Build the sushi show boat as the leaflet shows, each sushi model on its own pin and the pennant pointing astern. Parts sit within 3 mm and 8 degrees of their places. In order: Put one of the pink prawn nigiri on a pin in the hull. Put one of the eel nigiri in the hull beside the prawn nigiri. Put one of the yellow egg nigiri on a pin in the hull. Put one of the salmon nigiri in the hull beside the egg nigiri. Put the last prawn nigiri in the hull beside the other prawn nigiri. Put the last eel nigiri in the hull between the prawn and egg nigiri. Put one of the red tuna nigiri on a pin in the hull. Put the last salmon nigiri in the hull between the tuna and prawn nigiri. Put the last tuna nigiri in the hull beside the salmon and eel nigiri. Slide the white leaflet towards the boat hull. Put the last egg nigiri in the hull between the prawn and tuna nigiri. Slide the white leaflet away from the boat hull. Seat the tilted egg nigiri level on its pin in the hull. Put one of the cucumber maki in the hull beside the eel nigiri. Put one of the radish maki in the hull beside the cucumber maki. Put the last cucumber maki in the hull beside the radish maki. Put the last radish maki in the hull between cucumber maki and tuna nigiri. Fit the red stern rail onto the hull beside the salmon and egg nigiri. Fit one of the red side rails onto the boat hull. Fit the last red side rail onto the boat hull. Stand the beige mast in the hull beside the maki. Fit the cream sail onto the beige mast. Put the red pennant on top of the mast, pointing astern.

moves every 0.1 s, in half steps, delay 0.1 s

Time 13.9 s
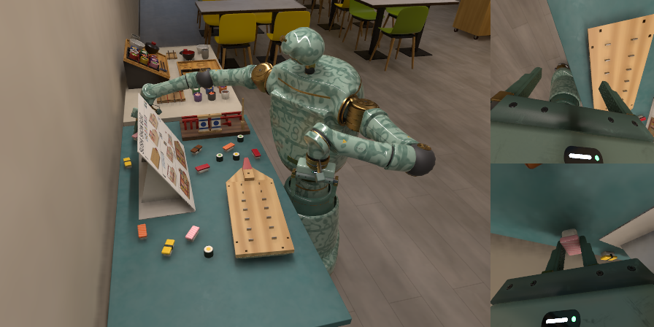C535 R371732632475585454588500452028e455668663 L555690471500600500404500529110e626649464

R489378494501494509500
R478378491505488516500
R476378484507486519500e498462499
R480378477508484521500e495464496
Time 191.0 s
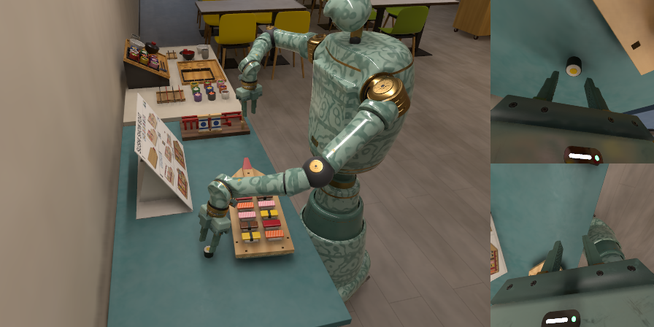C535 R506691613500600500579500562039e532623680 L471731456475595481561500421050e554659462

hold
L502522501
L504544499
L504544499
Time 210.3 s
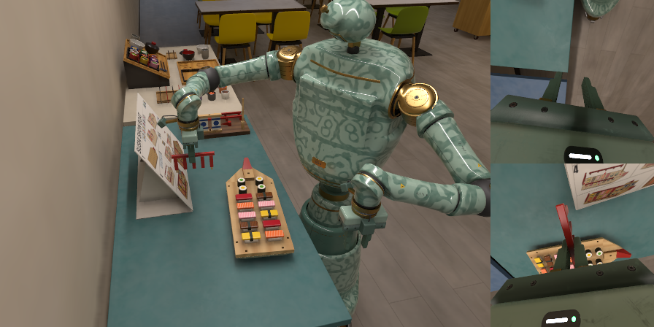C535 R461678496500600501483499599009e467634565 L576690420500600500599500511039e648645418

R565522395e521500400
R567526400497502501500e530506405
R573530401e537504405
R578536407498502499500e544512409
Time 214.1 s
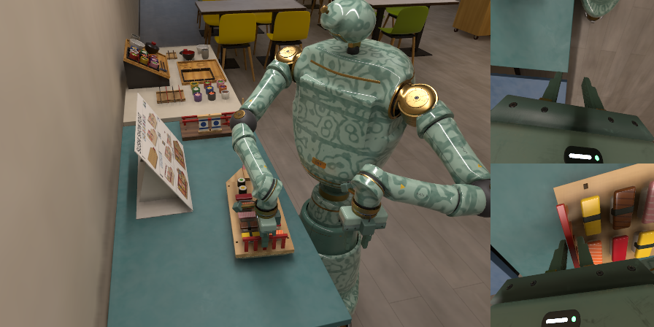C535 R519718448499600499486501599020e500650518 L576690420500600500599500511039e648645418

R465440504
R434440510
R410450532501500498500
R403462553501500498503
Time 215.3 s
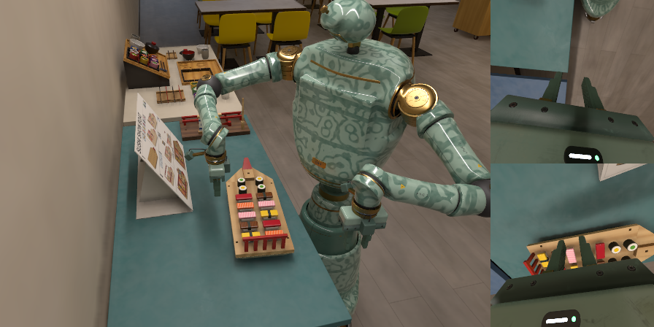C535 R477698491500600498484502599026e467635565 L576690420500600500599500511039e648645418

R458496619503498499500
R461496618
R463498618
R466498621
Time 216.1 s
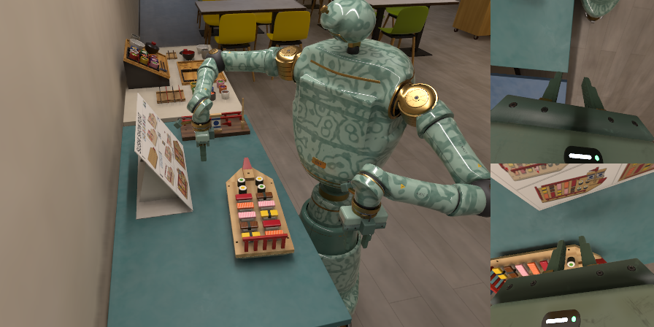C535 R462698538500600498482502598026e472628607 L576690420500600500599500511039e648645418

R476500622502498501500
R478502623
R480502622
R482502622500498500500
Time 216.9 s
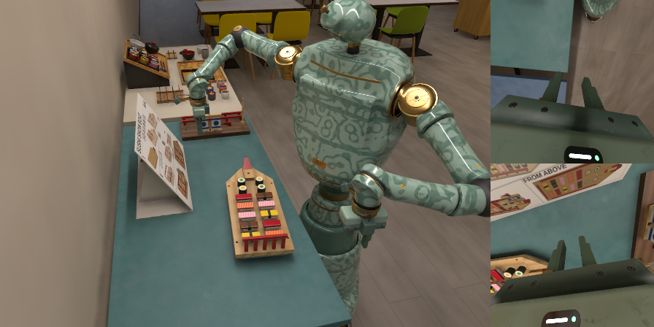C535 R453700592500600499481501598026e499611639 L577690420500600500599500511039e648645418

R493506622e548482528
R496508625
R497508623500498500500
R500510626
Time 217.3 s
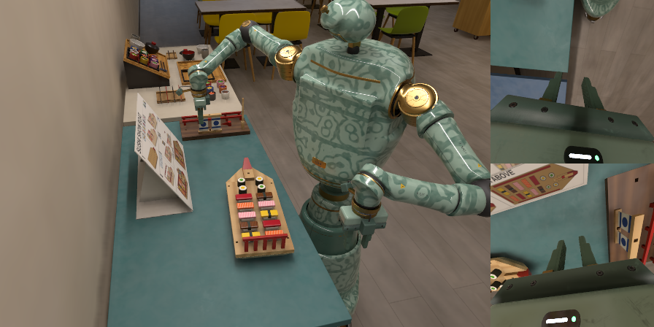C535 R451702618500600499479501598026e508608644 L576690420500600500599500511039e648645418

R503512623
R508512620
R512514621e518512510
R516514622502498501500e516518509
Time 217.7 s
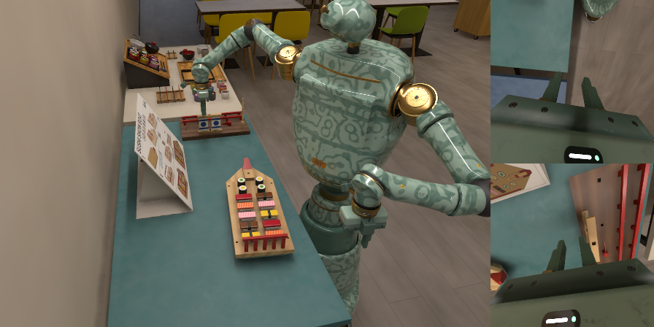C535 R452705641500600499479501598026e511607646 L576690420500600500599500511039e648645418

R521518620e510524507
R526520617500498500500e509528505
R533524613
R543526610
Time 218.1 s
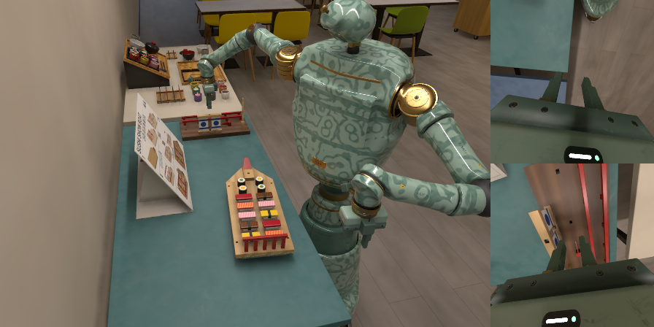C535 R456709667500600499478501598026e514612648 L576690420500600500599500511039e648645418

R556532602
R570536591
R577544568
R576552545e545554510 Le500500500
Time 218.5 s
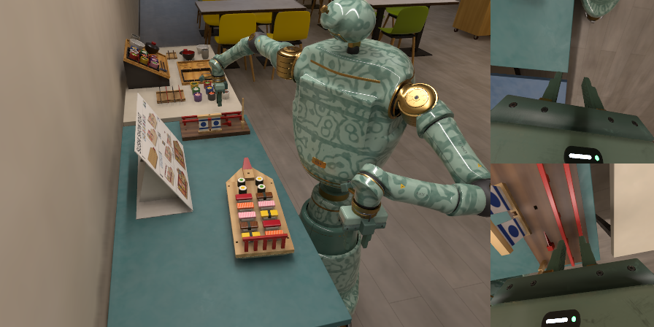C535 R470717689500600499478501598026e517624649 L576690420500600500599500511039e648645418

R552556523e534560505
R523554507e510558495
R503534499501498498500e497538491
hold
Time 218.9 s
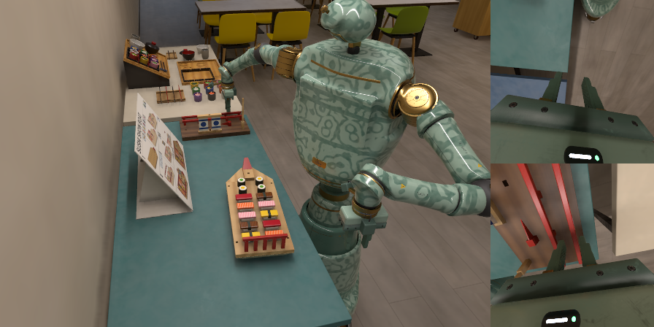C535 R476727692500600500478500597026e522633649 L577690420500600500599500511039e648645418

hold
hold
hold
hold
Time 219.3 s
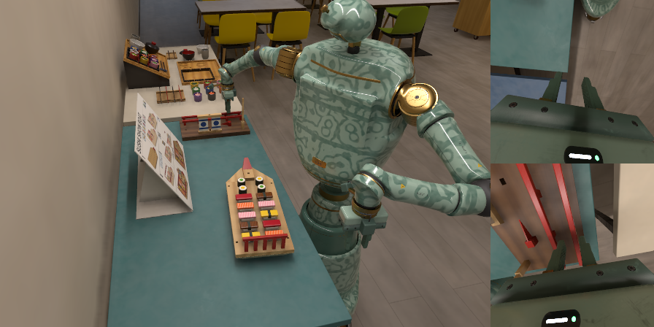C535 R476727692500600500477500597026e521635648 L577690420500600500599500511039e648645418

R498498499
R498498499
hold
hold
R493516502
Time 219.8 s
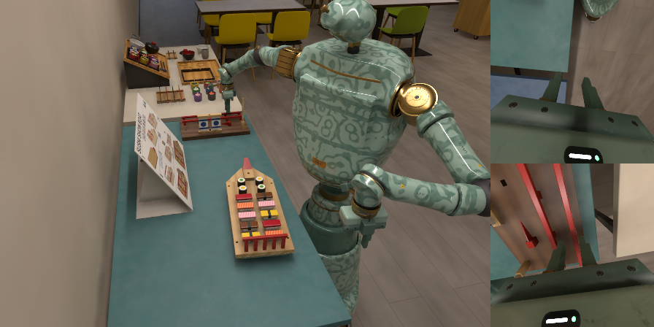C535 R476727692500600500477500597026e521635648 L576690420500600500599500511039e648645418

R486532504
R489536501
R499528497
R503516499
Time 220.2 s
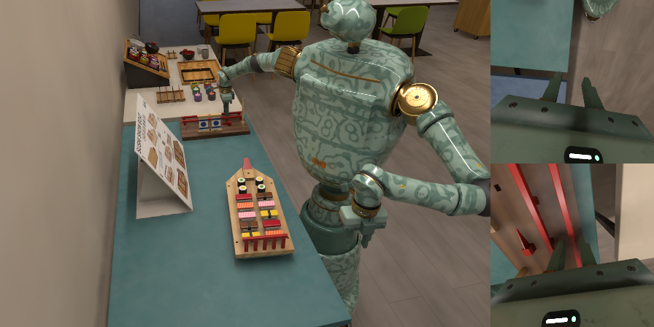C535 R474732692500600500477500597026e517643645 L576690420500600500599500511039e648645418

R502504501500500500500
R500500500
R500500500500500500474
hold
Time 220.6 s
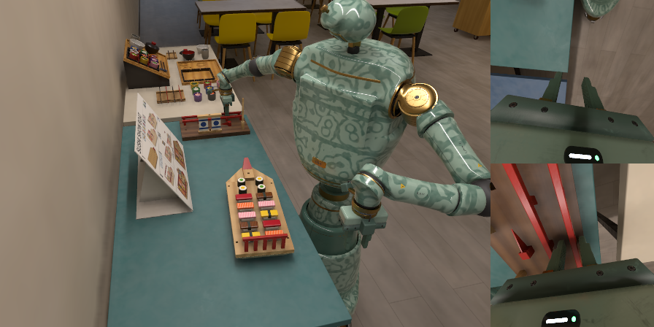C535 R474733692500600500477500597026e517646643 L576690420500600500599500511039e648645418

hold
hold
hold
hold
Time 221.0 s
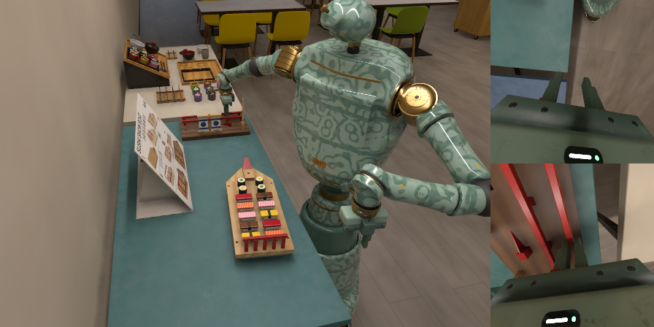C535 R474734692500600500477500597009e517646643 L576690420500600500599500511039e648645418

hold
hold
R502498501
hold
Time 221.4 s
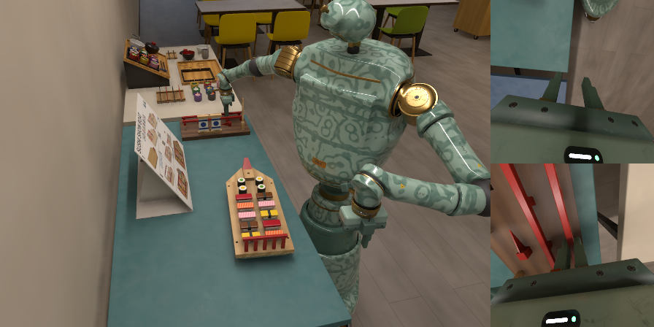C535 R474734692500600500477500597009e517646643 L576690420500600500599500511039e648645418

hold
hold
hold
hold
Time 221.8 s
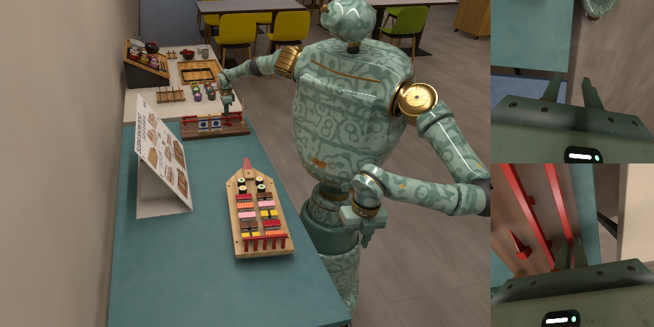C535 R474733692500600500477500597009e517645643 L576690420500600500599500511039e648645418

R500486500
R499470502e524482516
R501448503e538472525
R499426504e544456527
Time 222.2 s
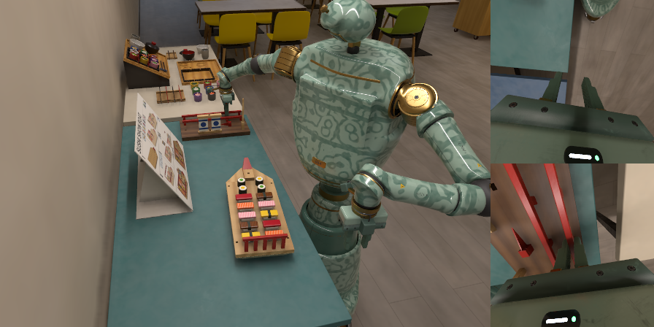C535 R474730692500600500477500597009e522642647 L576690420500600500599500511039e648645418

R491402501
R480386498499498502500
R454388487499494502500
R433398474500492500500
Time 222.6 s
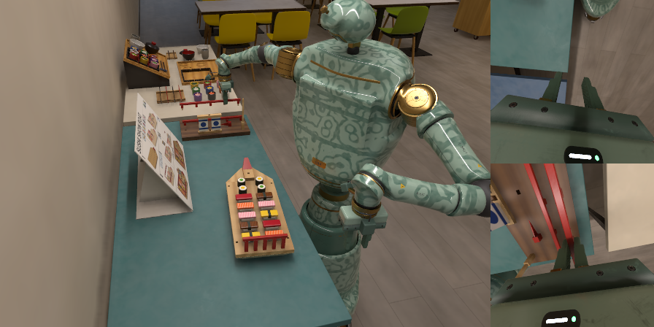C535 R472712692500600500476499597009e527631651 L577690420500600500599500511039e648646418

R421406458498488499500
R425410445498486499500
R433412433500484500500
R439416420500484500500e487460494
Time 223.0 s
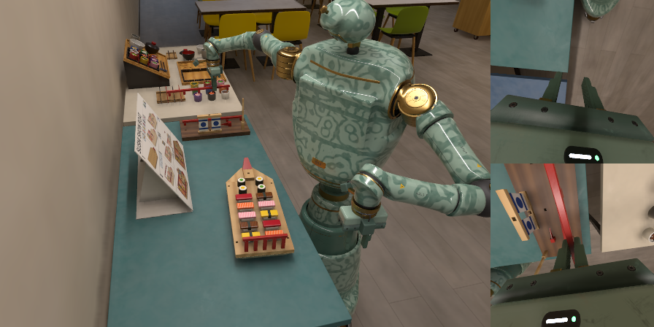C535 R456690683500600500468500595009e519615650 L576690420500600500599500511039e648646418

R447422410497482501500
R453428403497480501500
R461434397498480499500
R467438391498478499500
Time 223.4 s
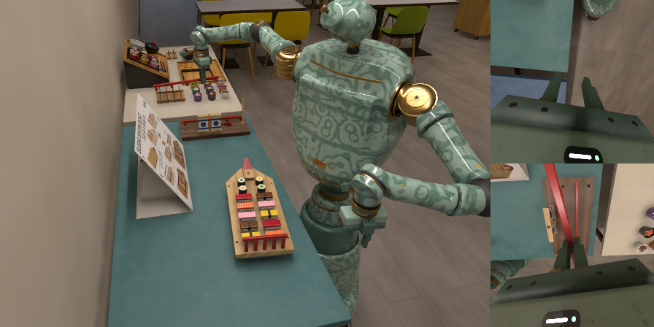C535 R447675666500600500457499590009e518609649 L576690420500600500599500511039e648645418

R473444387498478499500e486482491
R478450384498476499500e480490491
R482454379498474499500e478488489
R486460380498474499500e473492487
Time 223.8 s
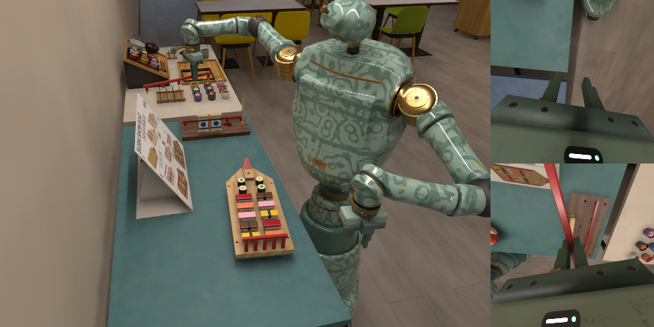C535 R442663643500600500442500582009e515604647 L577690420500600500599500511039e648645418

R491466376498474499500e467500485
R494470372498474499500
R500476374498474499500
R503480373498474499500e451520476
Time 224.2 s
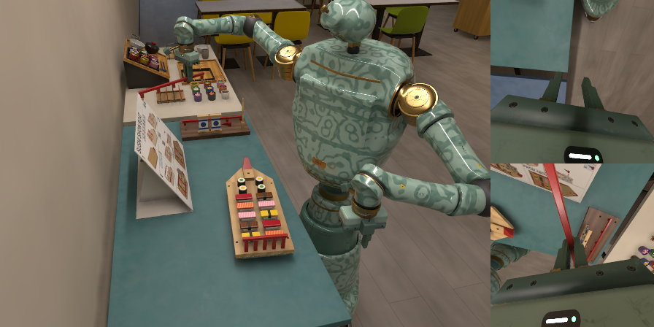C535 R440655614500600500426500568009e506603643 L576690420500600500599500511039e648645418

R506486374498474499500e443528469
R509492371500472500500e440530464
R515500373501472498500e436532457
R519504374498472499500e434540450
